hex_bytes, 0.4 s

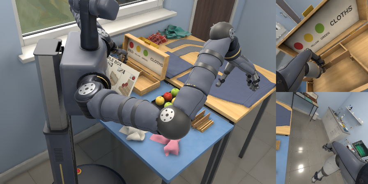R 380 525 777, 0 100 0, 100 0 9, 96, tips 15 -12 123, 21 106 124, 4 106 125, -13 107 122, -28 104 102. L -37 982 1630, 8 100 5, -73 9 -68, 0, tips 15 -41 124, 23 -54 126, 6 -54 125, -10 -42 56, -22 -42 51. Base. Camera 1061, 4 60 80, 100 -7 0

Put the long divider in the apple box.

8008008008008008000008008008008008008008008008008008008008008008007F680583F800800800FFF800800800800800800800800800800800800800800800800800800
